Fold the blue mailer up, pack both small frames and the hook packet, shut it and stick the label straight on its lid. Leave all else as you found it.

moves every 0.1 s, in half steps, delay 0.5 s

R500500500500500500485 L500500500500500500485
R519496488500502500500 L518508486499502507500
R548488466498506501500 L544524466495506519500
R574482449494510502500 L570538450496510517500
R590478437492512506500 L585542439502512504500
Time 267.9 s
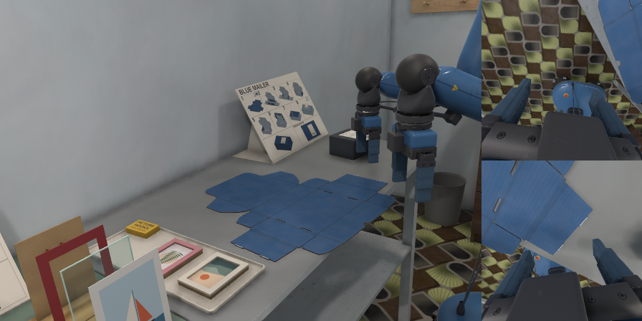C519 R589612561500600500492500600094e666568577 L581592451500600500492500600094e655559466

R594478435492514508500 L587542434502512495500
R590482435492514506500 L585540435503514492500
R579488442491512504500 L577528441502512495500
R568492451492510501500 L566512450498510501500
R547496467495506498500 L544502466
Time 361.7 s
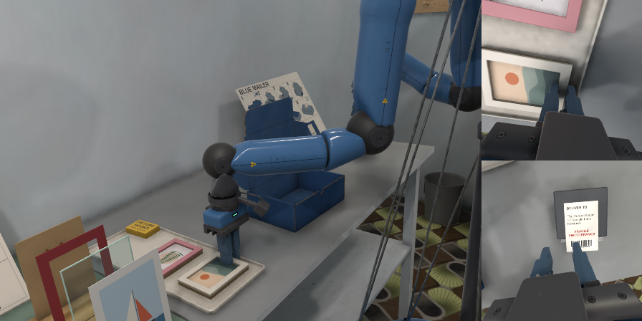C519 R595592611480596519568500573034e651564540 L486629456500600500562500579013e565565468

L500394526500502500500
L503402553499506498500
L514438588499510498500
L529478614500512500500
L557496617
L578498610
L588500604
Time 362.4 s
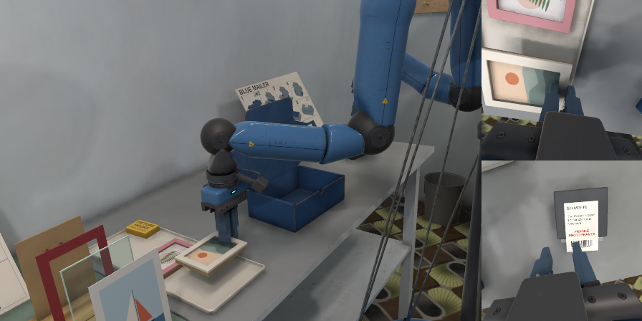C519 R595592611480596519568500573034e651564540 L486614458499600500562500578013e565565468

L589500601
L589500601
L587500602
L587500602
L587504602
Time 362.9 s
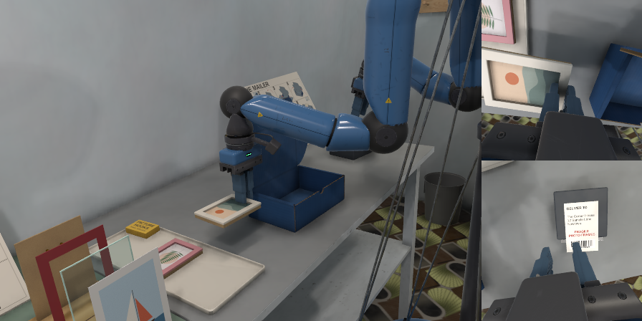C519 R594592611480596519568500573034e651564540 L498606486500600499567501574013e574565469

L582522595
L573544584
L546572552
L519592520
L504582505
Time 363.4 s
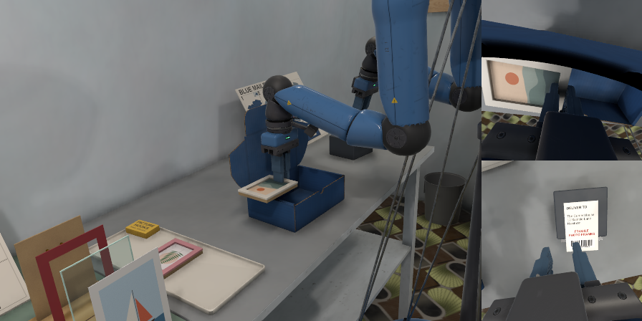C519 R595592611480596519568500573034e651564540 L523606513499600499567501574013e580564461

L500560500
L499532498
hold
hold
hold
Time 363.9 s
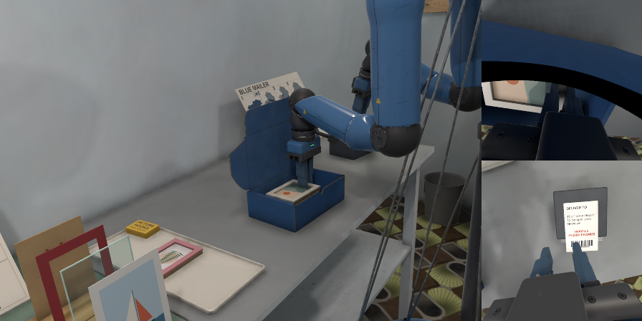C519 R595592611480596519568500573034e651564540 L538621531500600499567501574013e576564461

L500500500500500500521
hold
hold
hold
hold
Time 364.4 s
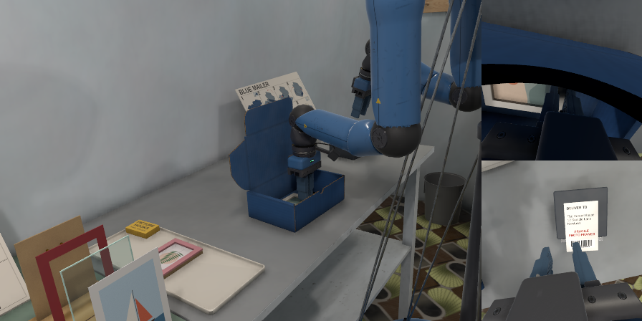C519 R595592611480596519568500573034e651564540 L538630530500600500567500574013e576564460

hold
hold
L500494500
L500482500
L500450500
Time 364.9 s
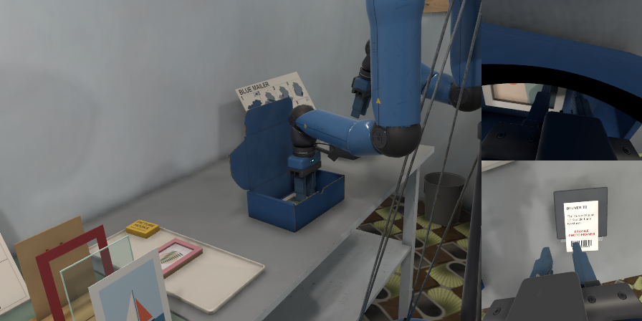C519 R595592611480596519568500573034e651564540 L538630530500600500567500574034e576564460

L496420495
L477412473
L457422445
L435452421
L423484407
L418498400
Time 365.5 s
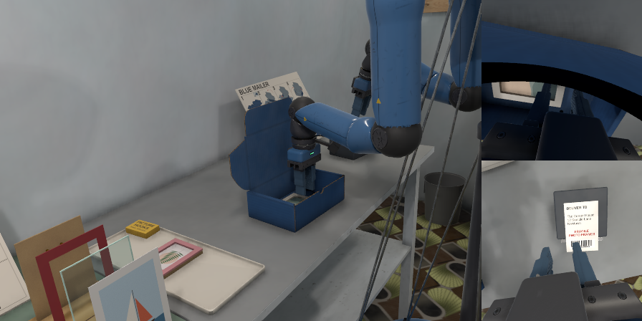C519 R595592611480596519568500573034e651564540 L538622530500600500567500574034e576564460

L417500399
L418500400
L418500400
L414502402
L408506407
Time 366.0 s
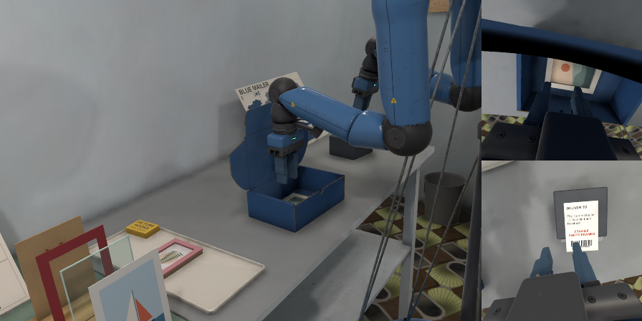C519 R595592611480596519568500573034e651564540 L522608512500600501567499574034e581564460

L398514424498498501500
L387522444498496501500
L383530466498494501500
L385532480498492501500
L401528488499492503500
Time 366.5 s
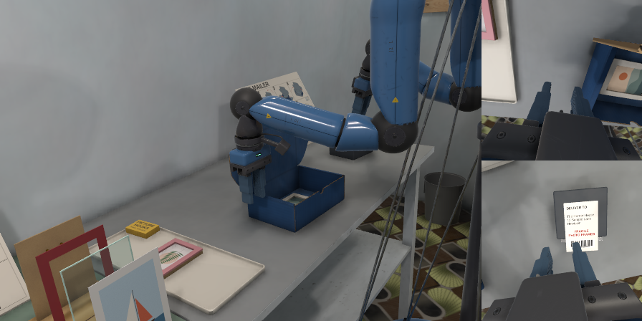C519 R595592611480596519568500573034e651564540 L499608486501600501567499574034e577565468

L423522492499494503500
L456512495
hold
hold
L500498500
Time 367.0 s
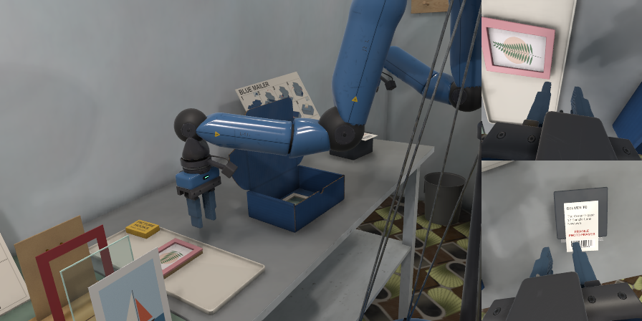C519 R595592611480596519568500573034e651564540 L468616475501600501563499577034e550562470

L498504501
L494528502
L492550506
L493552505
L498540501
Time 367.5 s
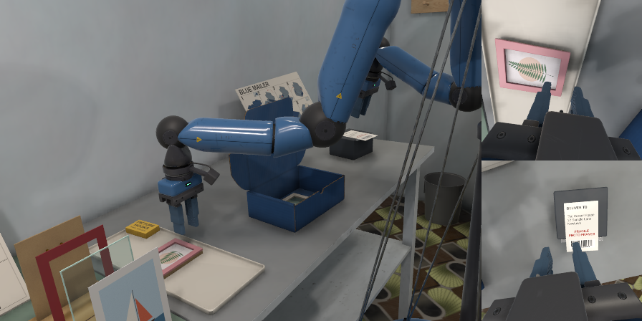C519 R595592611480596519568500573034e651564540 L461618474500600500562500579034e540560470

L500520500
L500504500
hold
hold
L500500500500500500466
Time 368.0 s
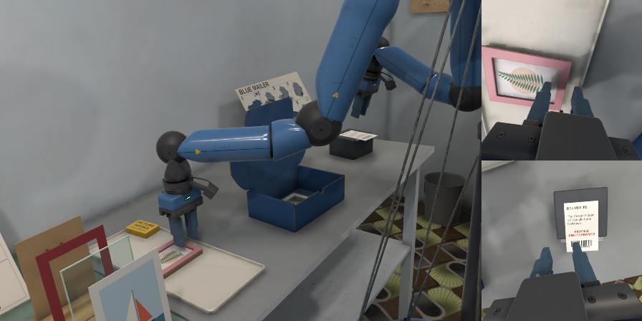C519 R595592611480596519568500573034e651564540 L459628475500600500562500579034e539559471

hold
hold
hold
hold
hold
hold
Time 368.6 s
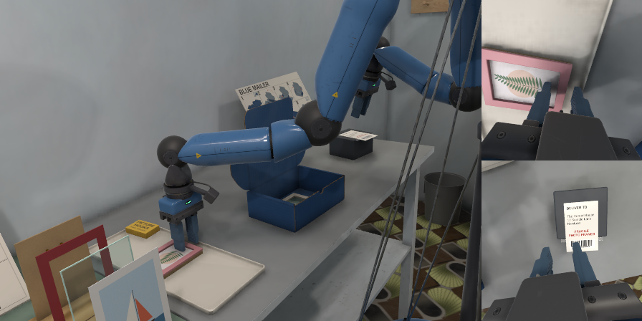C519 R595592611480596519568500573034e651564540 L459629475500600500562500579034e538559471

hold
L500458500
L502416499
L521398498
L546402495500504500500
L582436493499508498500
L614474497499508498500
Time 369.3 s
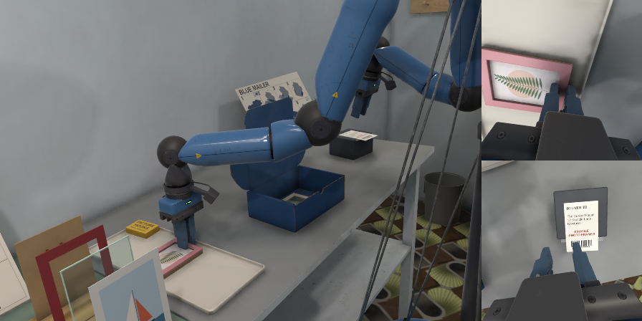C519 R595592611480596519568500573034e651564540 L459629475500600500562500579013e538559471

L624494514499508498500
L617498539499506498500
L603500567
L592500587
L587500595
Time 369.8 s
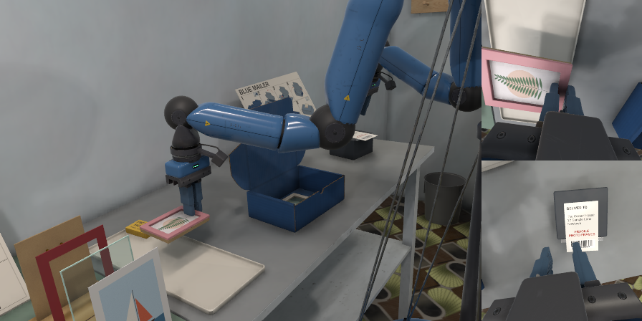C519 R595592611480596519568500573034e651564540 L469607474499600500564500577013e548562470

L585502596
L585502596
L585500596
L585498596
L584502594
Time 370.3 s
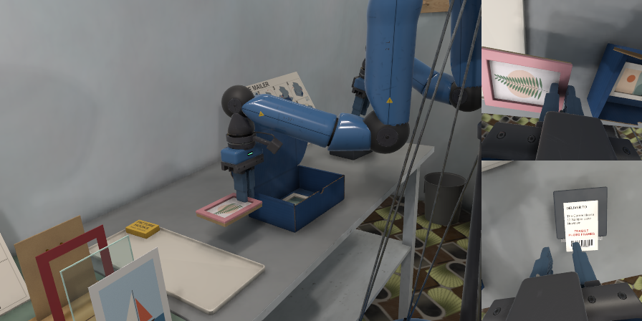C519 R595592611480596519568500573034e651564540 L499606487500600499567501574013e574565468

L581516591
L573532584
L548558556502500499500
L521580524
L507574506
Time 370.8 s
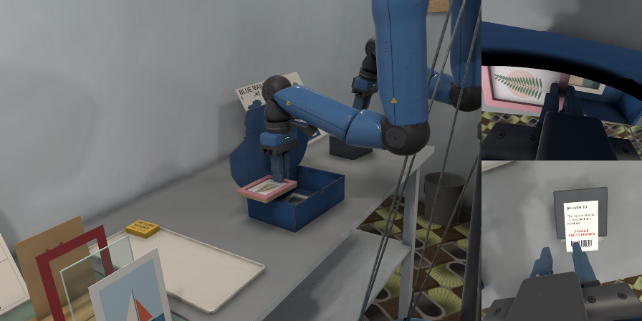C519 R595592611480596519568500573034e651564540 L522606513499600499567501574013e580564461

L503554501
L502528499
hold
L500500500
hold
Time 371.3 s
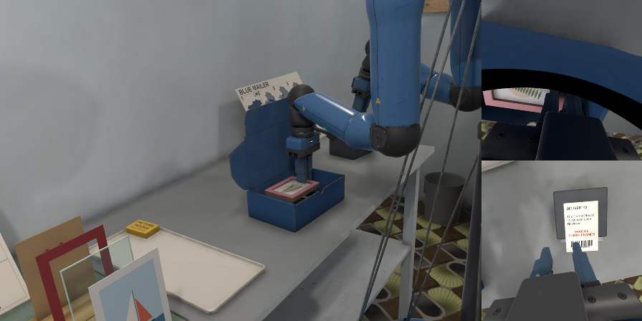C519 R595592611480596519568500573034e651564540 L537619531500600499567500574013e576564461

L499500498500500500540
L499500498500500500540
L502500499500500500540
L502500499500500500540
L500498500500500500540
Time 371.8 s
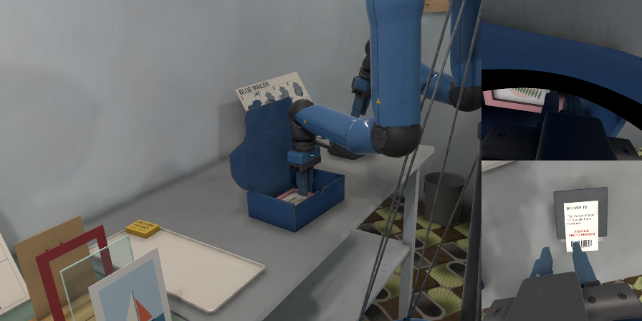C519 R595592611480596519568500573034e651564540 L538626531500600500567500574013e576564461

L500498500500500500539
L500500500
hold
hold
hold
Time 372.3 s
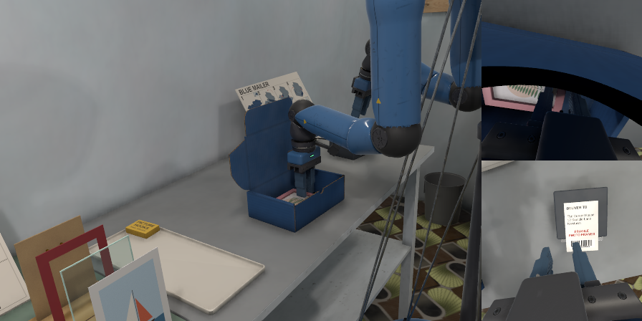C519 R595592611480596519568500573034e651564540 L538626531500600500567500574035e576564460

L500498500
L500494500
L500482500
L499448498
L492420492
L467426460
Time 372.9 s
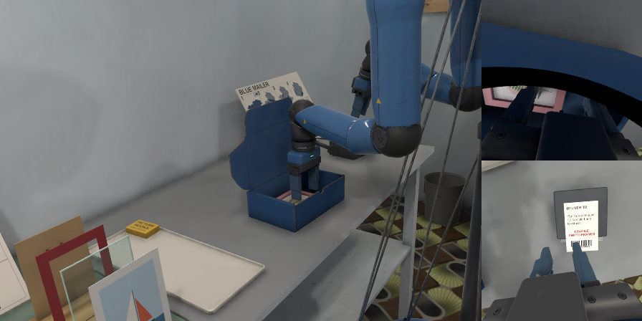C519 R595592611480596519568500573034e651564540 L538626531500600500567500574074e576564460

L440446426
L423472407
L416492401
L414500398
L414500396
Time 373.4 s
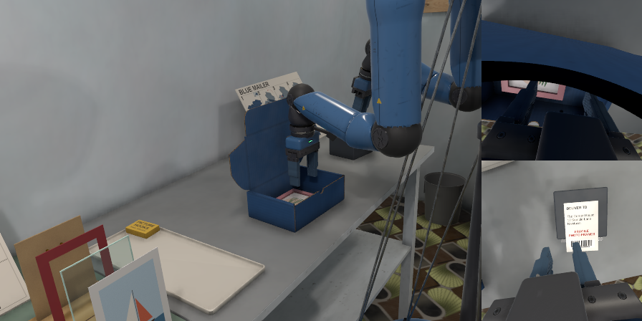C519 R595592611480596519568500573034e651564540 L536613529500600501567500574074e576564460

L414500396
L414502398
L411502399
L406502408497500503500
L392508442501496506500
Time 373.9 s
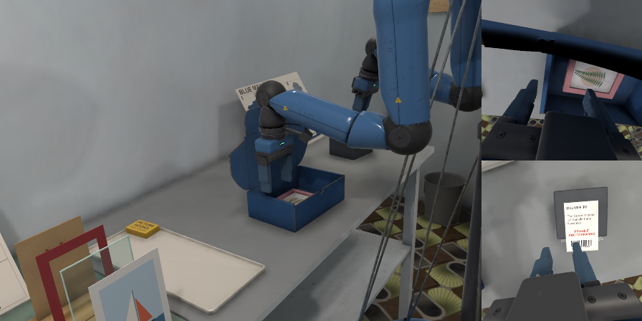C519 R595592611480596519568500573034e651564540 L514608503501600501567499574074e582564462

L377514483504494509500
L373516520505492511500
L374516546508490514500
L375518558509492516500
L377518558508492514500
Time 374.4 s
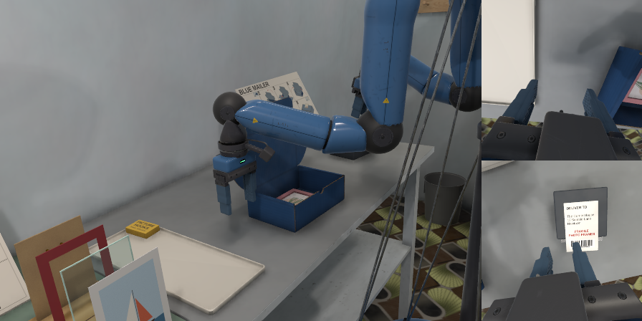C519 R595592611480596519568500573034e651564540 L489609478500600501567499574074e570565469

L379518557510490513500
L384516554510490513500
L402514546507492512500
L423510538507494510500
L457504521
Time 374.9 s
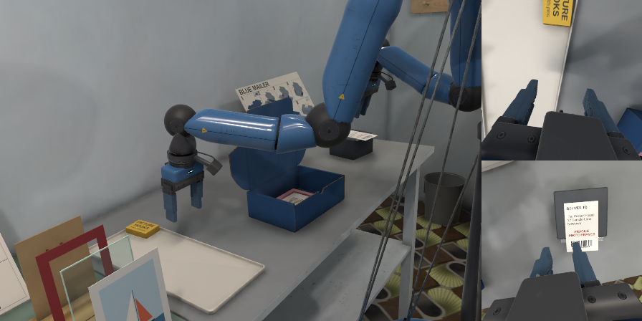C519 R595592611480596519568500573034e651564540 L455614487489599508561500579074e544561472

L485498506
hold
L500500500501500502500
hold
L498504501
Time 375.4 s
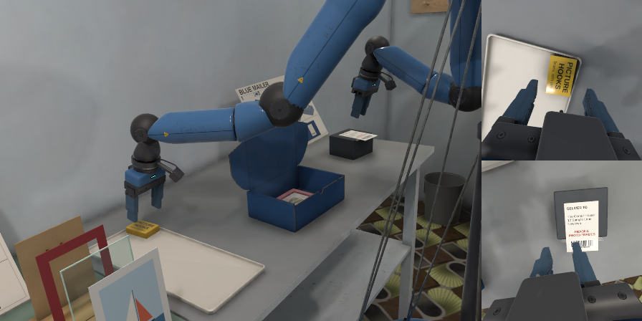C519 R594592611480596519568500573034e651564540 L429618500480597514555500583074e520549478

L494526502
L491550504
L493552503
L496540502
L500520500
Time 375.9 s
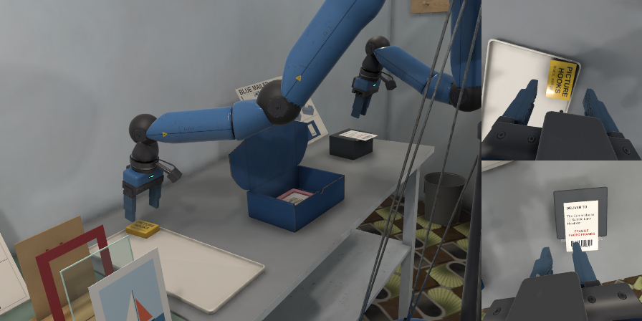C519 R595592611480596519568500573034e651564540 L429618500479597514555500583074e519548478

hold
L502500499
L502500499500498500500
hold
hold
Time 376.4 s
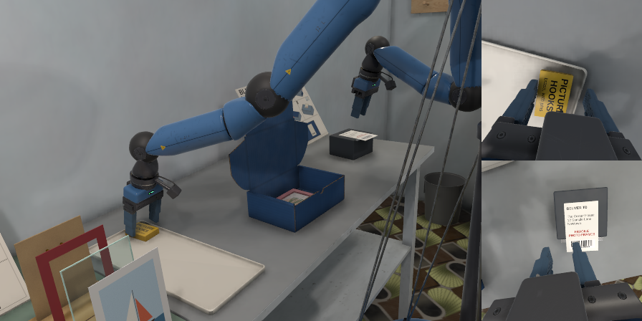C519 R594592611480596519568500573034e651564540 L427629500479597514555500583074e513543479

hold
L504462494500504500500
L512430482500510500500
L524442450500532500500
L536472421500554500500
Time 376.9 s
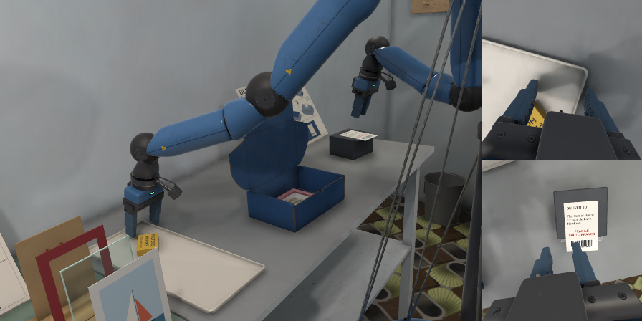C519 R595592611480596519568500573034e651564540 L427629500479597514554500584074e513543479

L536490412500560500500
L534498418500558500500
L528502433502548499500
L521500452500536500500
L510498474500520500500
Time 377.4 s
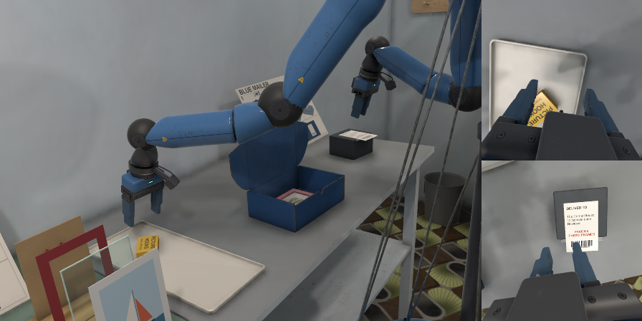C519 R595592611480596519568500573034e651564540 L431618493481597517568500573074e519549476

hold
hold
L500500500
hold
L495500504498512501500
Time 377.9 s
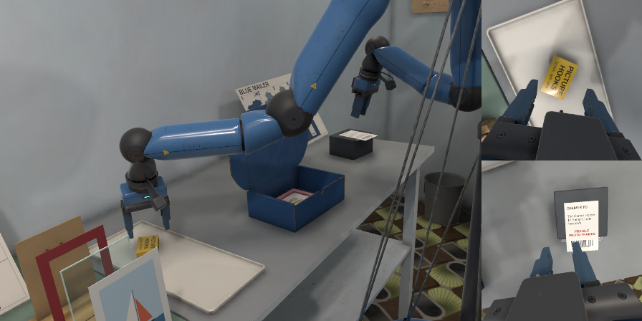C519 R595592611480596519568500573034e651564540 L438618475490596524593500536074e523551466

L492498508498522501500
L491498510500524500500
L492500508500520500500
L495500504500512500500
hold
hold
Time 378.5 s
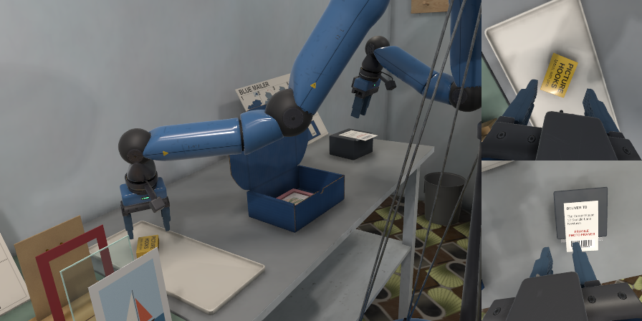C519 R595592611480596519568500573034e651564540 L438618475491597525595500532074e522550466

hold
hold
L495526504500502500500
L492550508500504500500
L494552507
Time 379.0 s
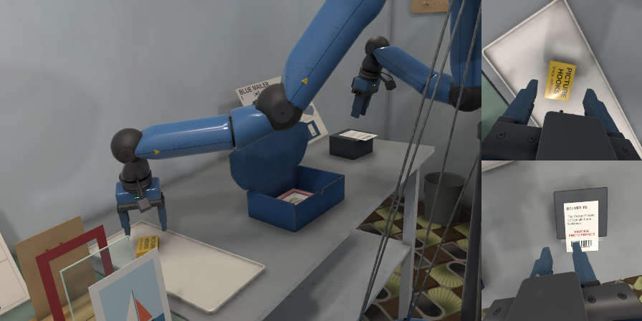C519 R595592611480596519568500573034e651564540 L436618476495597525598500518074e518548466

L497540503
L500522500
hold
hold
hold
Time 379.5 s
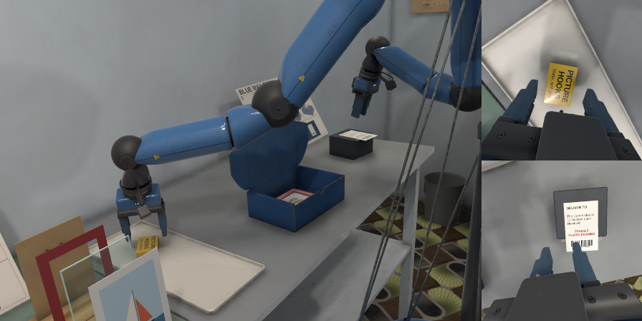C519 R595592611480596519568500573034e651564540 L436624477496597526599500516074e515545466

L500500500500500500470
L500500500
hold
hold
hold
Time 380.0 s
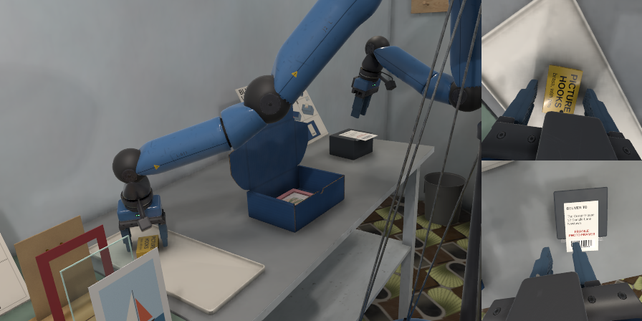C519 R595592611480596519568500573034e651564540 L435629478495597526599500516074e512543466

hold
hold
hold
L500500500500500500492
hold
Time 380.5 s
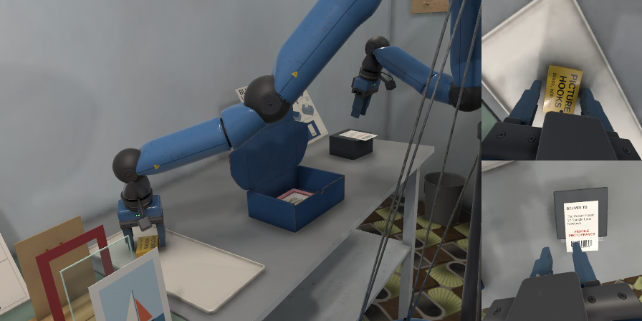C519 R595592611480596519568500573034e651564540 L435629478495597526599500516056e512543466

hold
L500458500
L504420500500498500500
L526418500500490500500
L550432500500482500500
L574446499501472497500
L599468497501462497500
L618484495502454499500
L626490494502450499500
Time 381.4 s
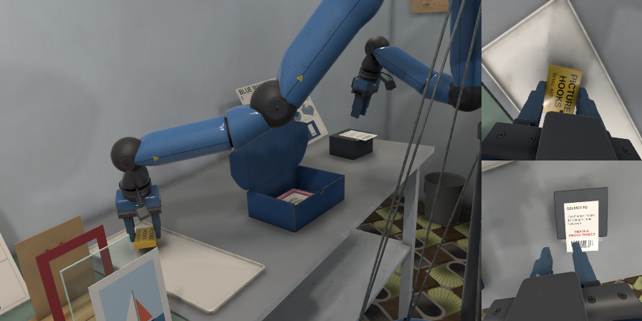C519 R594592611480596519568500573034e651564540 L435621477495597525599501517049e517547466

L627490497499452498500
L625492511499456498500
L618494532502466499500
L605496561502482499500
L595498583500492500500
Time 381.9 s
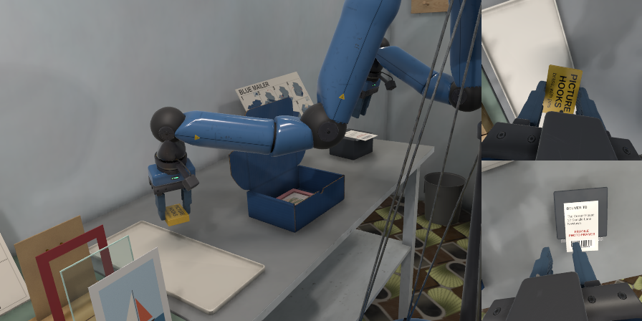C519 R595592611480596519568500573034e651564540 L457608476487597523589501546049e544561468

L588500593
L586500594
L586500594
L587502595
L587506595
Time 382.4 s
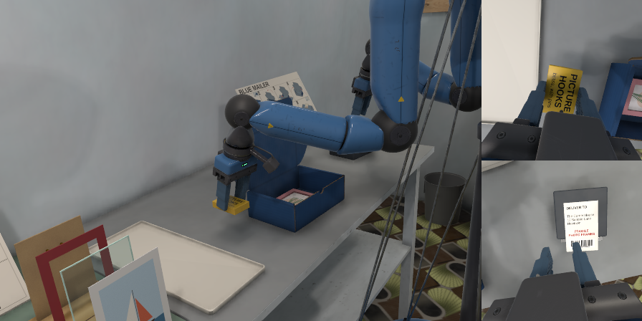C519 R595592611480596519568500573034e651564540 L490606483481597517568500573049e580565469

L579520581
L558550553
L535570526
L518564507
L508546499
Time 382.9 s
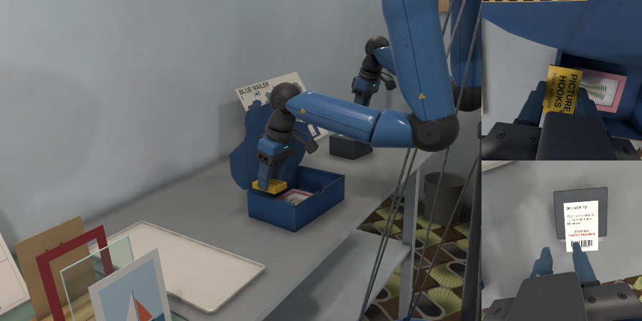C519 R595592611480596519568500573034e651564540 L514606508480597516567502574049e592561455

L503522497
hold
L500500500
hold
L498500501500500500513
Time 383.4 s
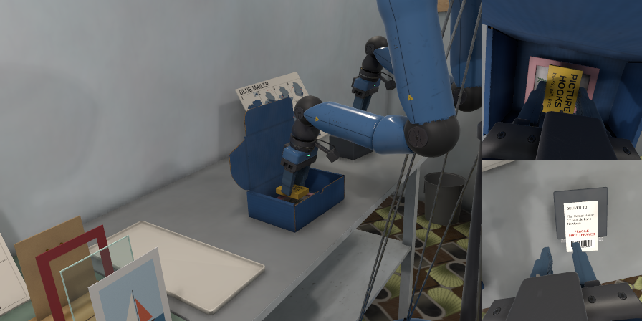C519 R595592611480596519568500573034e651564540 L528619520480597517567501574049e588561447

L500500500
hold
hold
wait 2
L500496500
L500492500
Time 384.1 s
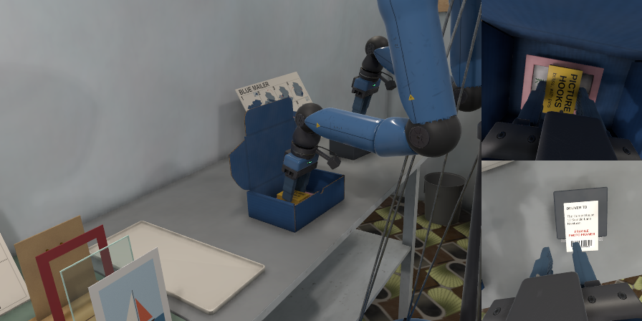C519 R595592611480596519568500573034e651564540 L528622520481597517567500574049e589560447

L498476501
L495446498
L480430489
L447438468
L418452452
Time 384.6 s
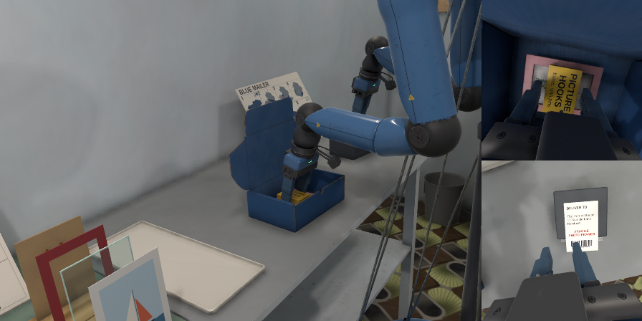C519 R595592611480596519568500573034e651564540 L528622520481597517567500574062e589560447

L405468445500500500500
L399478443
L401482442501500502500
L409482446
L421484453
